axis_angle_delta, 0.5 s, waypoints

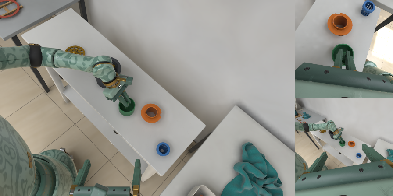R 407 -168 402, 43 73 -54, 90 -38 21, 110. L 558 118 66, 33 -46 -83, -82 -58 0, 11. Camera 396 -251 930, 26 37 -89, 92 -38 12

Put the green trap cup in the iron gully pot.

right position: 0.0 0.0 0.0
left position: -0.5 2.4 8.1; rotation: 0.00 -0.01 1.00 9.6; gripper: 0.0
